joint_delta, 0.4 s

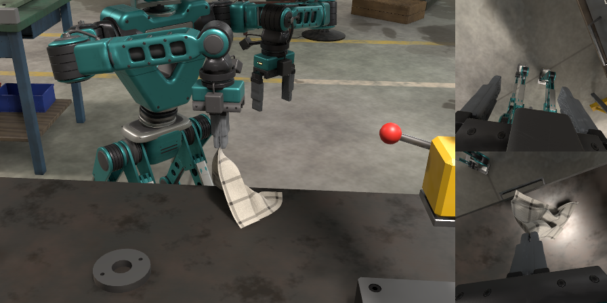R joints 102 34 -89 77 -83 97 -83, 539 -188 146, 4 2 -100, 80 60 5, 2. L joints 97 31 -83 106 99 -98 75, 409 90 122, 0 0 -100, 0 -100 0, 94. Torso joints 128. Camera 1272 -801 619, -67 58 -46, 65 76 0

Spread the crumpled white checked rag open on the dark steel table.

R616483487525585564856503 L499498498499499501501500 T501
